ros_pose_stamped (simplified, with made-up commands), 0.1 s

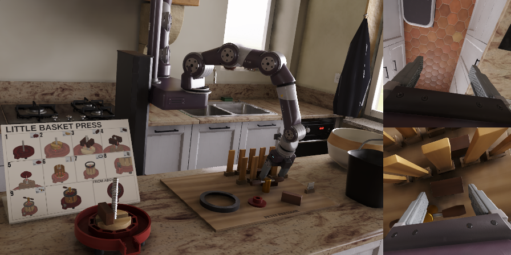R 283 -482 62, 4 39 -92, 99 -11 -1, 84. L 191 415 352, 0 0 -100, 0 100 0, 94. Base. Camera -800 -1566 623, 51 82 -26, 86 -50 10
right_pose: {position: {x: 0.2834, y: -0.4823, z: 0.0620}, orientation: {x: -0.730, y: -0.654, z: -0.145, w: 0.134}}
right_gripper: {position: 0.0836}
left_pose: {position: {x: 0.1908, y: 0.4150, z: 0.3523}, orientation: {x: 0.000, y: -1.000, z: 0.000, w: 0.000}}
left_gripper: {position: 0.0940}
base: {forward: 0.0000, left: 0.0000, turn_left: 0.000}

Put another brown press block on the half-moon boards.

right_pose: {position: {x: 0.2837, y: -0.4740, z: 0.0421}, orientation: {x: -0.731, y: -0.654, z: -0.144, w: 0.131}}
left_pose: {position: {x: 0.1912, y: 0.4148, z: 0.3523}, orientation: {x: 0.000, y: -1.000, z: 0.000, w: 0.000}}
base: {forward: 0.0000, left: -0.0001, turn_left: 0.000}
